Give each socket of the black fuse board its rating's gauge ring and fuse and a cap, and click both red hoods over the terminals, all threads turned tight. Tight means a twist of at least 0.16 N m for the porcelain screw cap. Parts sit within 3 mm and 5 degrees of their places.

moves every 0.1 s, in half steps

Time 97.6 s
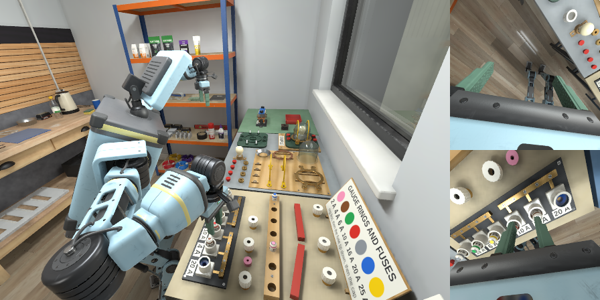C528 R483632367500600500450499414034e434587308 L463581551500600500537500407110e395552576

R579494566
R581498569
R580500570
R580502570501500499500
R581502569e590510561
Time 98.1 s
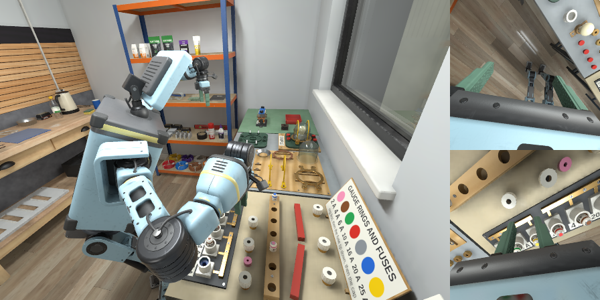C528 R504631385499600500450499414034e465592321 L463581551500600500537500407110e395552576

R581502569
R581500569
R580502570
R579502569
R580504567
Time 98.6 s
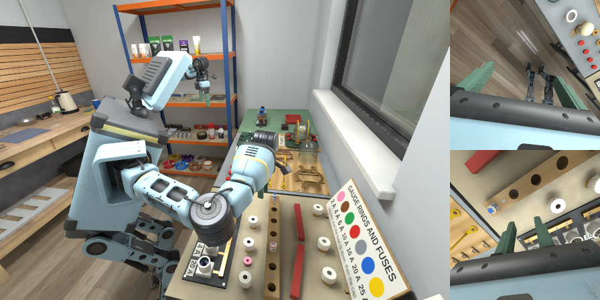C528 R528631406499600500450499414034e486594340 L463581551500600500537500407110e395552576

R577514565
R568524557
R544530535
R522530515
R507520502
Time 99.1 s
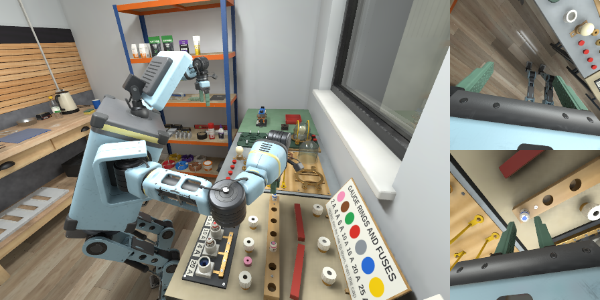C528 R541638416499600500449499414034e495596356 L463581551500600500537500407110e395552576

hold
hold
hold
R500514500
R500528500
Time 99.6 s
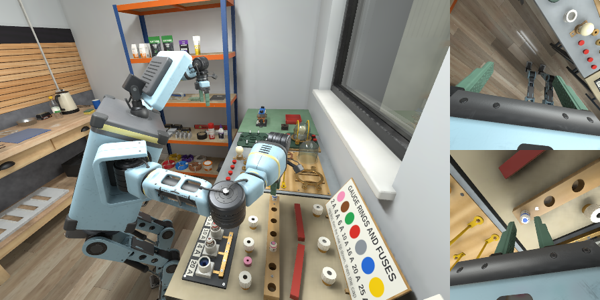C528 R541640416500600500450500414034e495597356 L463581551500600500537500407110e395552576

R501534499
R501530499
R499524499
R500518500
R500508500
